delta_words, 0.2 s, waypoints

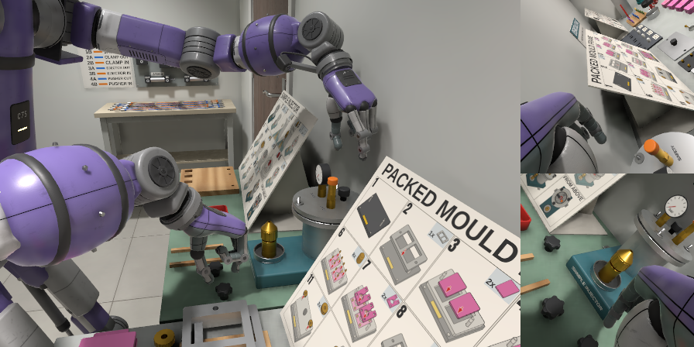R -64 365 485, 6 100 -5, 82 -2 57, 20, tips 15 22 124, 15 71 126, 7 44 74, -10 40 66. L 159 186 595, 14 99 -3, -31 7 95, 37, tips 18 -13 120, 15 -86 123, 6 -44 74, -10 -40 66. Base. Camera 423, 0 37 93, 100 0 0

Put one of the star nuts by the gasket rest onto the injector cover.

R right 0 close 1t500500500i500500500m500500500r500500500 L right 0 open 32t498523504i501481501m500500500r500500500 B500500500
